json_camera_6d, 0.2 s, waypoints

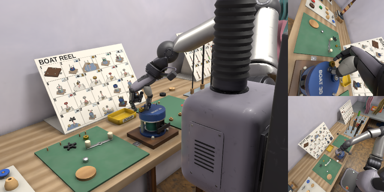R -10 39 814, 6 94 35, -100 8 -4, 14, tips 12 21 104, 12 58 105, 5 37 62, -8 34 55. Base. Camera 429, -5 -94 -35
{"arm": {"position": [-0.010, 0.039, 0.814], "rotation": [0.063, 0.345, -0.937, -0.996, 0.080, -0.038], "gripper": 0.014, "thumb": [0.012, 0.021, 0.104], "index": [0.012, 0.058, 0.105], "middle": [0.005, 0.037, 0.062], "ring": [-0.008, 0.034, 0.055]}, "base": [0.000, 0.000, 0.000]}

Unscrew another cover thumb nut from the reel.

{"arm": {"position": [-0.009, 0.038, 0.815], "rotation": [-0.273, 0.348, -0.897, -0.960, -0.039, 0.277], "gripper": 0.013, "thumb": [0.013, 0.021, 0.104], "index": [0.012, 0.057, 0.105], "middle": [0.005, 0.036, 0.062], "ring": [-0.008, 0.034, 0.055]}, "base": [0.000, 0.000, -0.001]}
